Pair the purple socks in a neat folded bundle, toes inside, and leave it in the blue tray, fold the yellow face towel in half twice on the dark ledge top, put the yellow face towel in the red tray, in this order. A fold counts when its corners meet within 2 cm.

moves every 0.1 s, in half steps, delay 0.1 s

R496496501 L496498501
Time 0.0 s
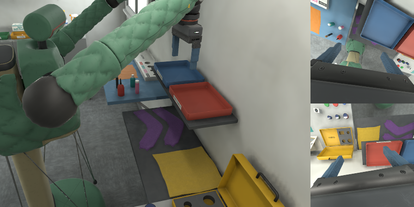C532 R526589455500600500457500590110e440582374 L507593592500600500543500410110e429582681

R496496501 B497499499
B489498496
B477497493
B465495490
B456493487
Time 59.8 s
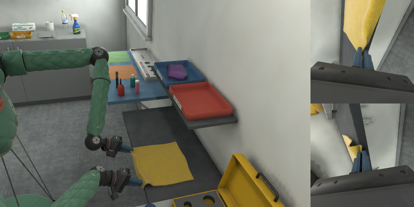C532 R491744457586545524457589487003e405671334 L476744512586545524457589488005e419647602

R499446501496500513500 L496450501495500514500
R496416501493500518500 L496420501493500521500
R493400501492500526500 L492402500492500526500e482432530
R490390499492500528500 L490390499492500528500e479422530
R486390497492500528500 L486390497492500528500e476428533
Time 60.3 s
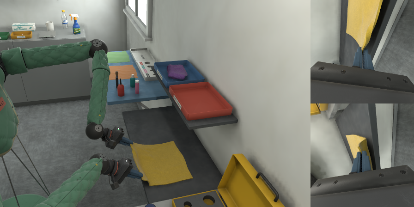C532 R491729457579557522445582484003e405661332 L476730512579557522445582484004e415635608

R482390496492500528500 L483390497492500528500e475434531
R480390497490500530500 L479392496492500528500e475438526
R479388496490500530500 L477392495490500530500e475442523
R476388496490500530500 L476390496490500530500e475446520
R476392496492502528500 L476392496492500528500
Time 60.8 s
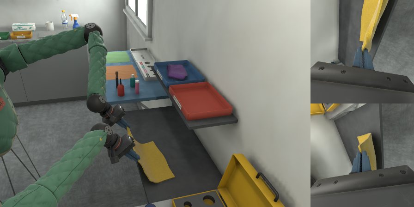C532 R487704456564575518428566479003e404648331 L472704511564575518428566480004e408616617

R479396496492502528500 L476398496493500527500
R482410496493500524500 L482412496493500524500
R486436497495500517500 L486438497495500517500
R493466499496500510500 L492466500497500509500e499492496
R497486500
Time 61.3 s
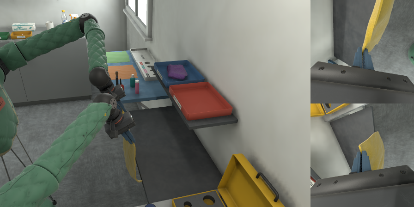C532 R482678455544589513414545475003e407640333 L466678510544589512414545476004e403605621

hold
hold
hold
hold
R497496503
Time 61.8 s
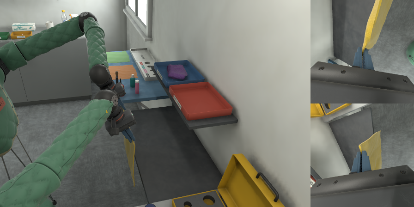C532 R482677455542590512414544475003e407639334 L466677510543590511414544476004e402604621

L497498503
hold
hold
hold
hold
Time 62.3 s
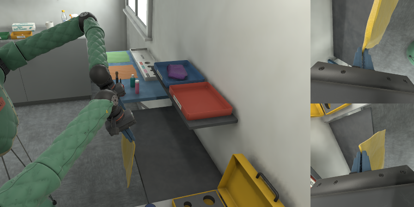C532 R482677455542590512414544475003e408639334 L466677510543590511414544476004e402604621

R494522500e503502503 L494520500
R494548500500500497500 L494548500501498499500
R501576501501500496500 L500578500501498496500
R513590504503500494500 L511588503501500496500
R538586512503500494500 L537586511501500496500e525554486
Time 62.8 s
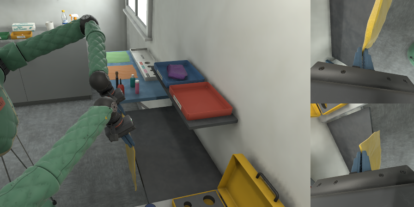C532 R482686455544589512414545475003e407641333 L466686510544589513415546475004e404609620

R564570520501500493500 L562570519500500494500e521548487
R578558526500500494500 L578558526500500494500e518548490
R584550529501500493500 L585552530503500494500e520552486
R591542530 L592544531501500493500e518546484
R594538527501500493500 L591540530501500493500e520546480
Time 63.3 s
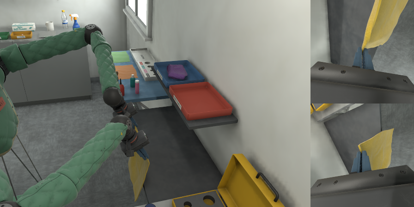C532 R499706459548587513417549476003e415647340 L483706514547587514416549476004e409621618

R594536527503500491500 L592534529501500493500e520544477
R592534529 L592534529501500493500e521544473
R594532530501502493500 L595534531501500493500e521544470
R594532530501502493500 L594532533501500493500e522546466
R592530529503500491500 L591530530501500493500e522548463
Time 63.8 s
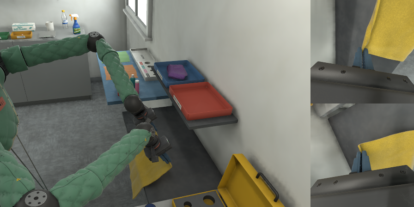C532 R524717466552584515419554477003e428651353 L508717522551584515419554477004e413630613

R588526527503500491500 L588526527501500493500e522548460
R582524524501500493500 L582526527501500493500e522548457
R577520525501500493500e540520565 L575522523503500491500
R567516523501500493500 L565518522501500493500
R551508516501500493500 L550510518500500494500
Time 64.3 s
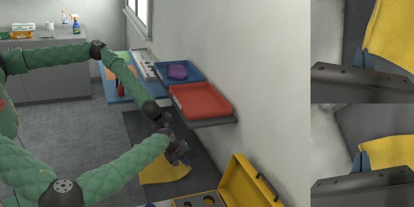C532 R547726473556581516422558478003e438656367 L531726529555582517422558477004e417639606

R509490503 L510490507
R469470492 L470472493
R438454484500502500500 L439454482e494478511
R423450481500500503500 L423450478e493470513
R419462480 L419464477500500503500
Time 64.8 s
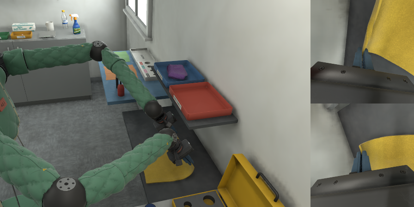C532 R548724473558580516423560478003e437655366 L532724529557580517423560478004e416637607

R418484478499500504500 L418486478
R419502477 L419502477499500504500
R423514478e476504468 L423514478e500504503
R435516484 L436516482e503508497
R452508489 L452510486
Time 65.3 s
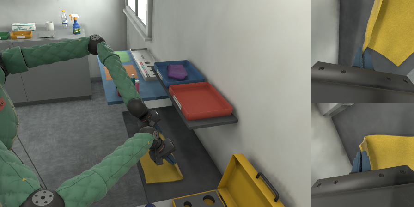C532 R527721467557581516422559478003e428654353 L511721523556581516422558477004e413632613

R472506495 L470506493
R490500499499500501500
hold
hold
L496496501500500500500
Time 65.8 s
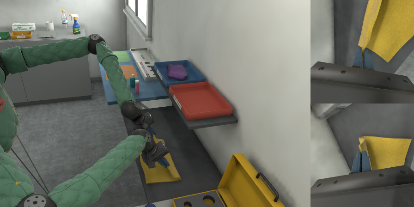C532 R521722465556581516422558478003e425654350 L505723521556581516422558477004e413632614

hold
hold
L499496501
hold
hold
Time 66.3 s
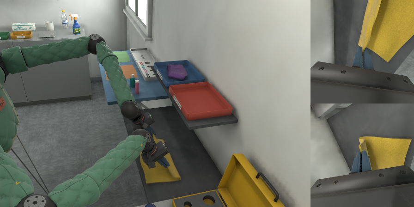C532 R521722465556581516422558478003e425653350 L504722521555582516422558477004e413632614

hold
R482508502501502499500 L486508500
R462520502 L473520502500504497500
R449530501501504496500 L463530503501506496500
R445532499500506494500 L463530503501506496500
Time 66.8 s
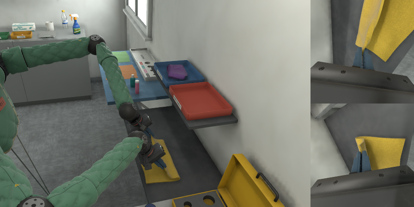C532 R516725466557581516422559479003e424655349 L501726521557581515422559479004e412633615

R448534499501506496500 L465532502501504496500
R453536499501504496500 L465534502501504496500e501526501
R460538498501504496500 L467538499501506496500e501526501
R463538498500504497500 L467540496500506497500e504532496
R472532498500504497500 L473536496500504497500e504530496
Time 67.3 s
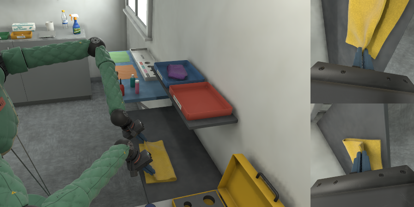C532 R504736465561578513423562483003e421660346 L492735521560579513423561483004e411638618

R479526499500504497517 L479526499500504497516
R493510499 L493508501
R504494501500500500518 L506494503500500500517
R506490503 L506490503500500500500
hold
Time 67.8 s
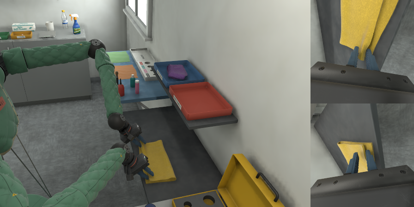C532 R502740464562578512424563485021e420662346 L491740521561578512423562485021e411641618

hold
hold
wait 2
L500494500503500491503
L501490501503500483508
L503486503505500474500
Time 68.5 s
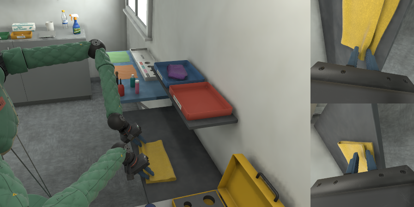C532 R502740465562578512424563485021e420662346 L491739520564576513426566485028e411641618

L504484504507500470505
L504482501508500466500e508514486
R499496501 L507482501507500465500e510518481
L507482501507500465500e510522481
L504486504507500465500e508528486
